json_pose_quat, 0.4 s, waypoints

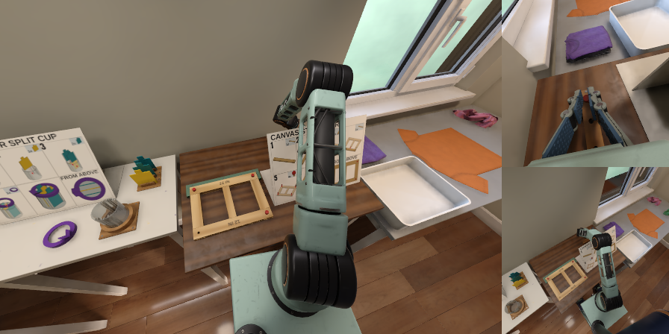R 618 -310 46, 12 -72 -68, -99 -17 0, 14. Base. Camera -4 123 642, 63 -10 -77, -16 -99 0
{"arm": {"position": [0.618, -0.310, 0.046], "rotation": [0.259, 0.700, -0.591, 0.305], "gripper": 0.014}, "base": [0.000, 0.000, 0.000]}

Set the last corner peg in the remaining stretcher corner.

{"arm": {"position": [0.616, -0.291, 0.073], "rotation": [0.259, 0.700, -0.592, 0.304], "gripper": 0.000}}
